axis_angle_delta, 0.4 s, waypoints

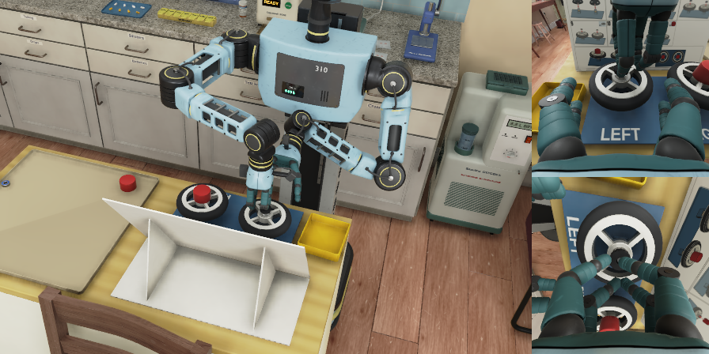R 464 -23 109, 1 1 -100, 99 14 1, 9, tips 20 -19 131, 19 6 124, -19 6 130, -19 -6 131. L 387 -5 108, 93 -1 -37, -1 -100 0, 112, tips 19 66 131, 19 -66 131, -19 -66 131, -19 66 131. Base. Camera 1495 290 1112, -73 -21 -64, -31 95 4

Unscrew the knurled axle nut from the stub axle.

right position: 0.9 0.2 -0.8; rotation: -0.03 0.01 1.00 30.1; gripper: 0.8; thumb: -0.1 0.5 -0.1; index: 0.0 0.4 0.4; middle: 0.0 -0.7 -0.3; ring: 0.0 0.7 -0.3
left position: 0.1 0.0 0.0; middle: 0.0 0.0 0.0; ring: 0.0 0.0 0.0
base: 0.0 0.0 0.0
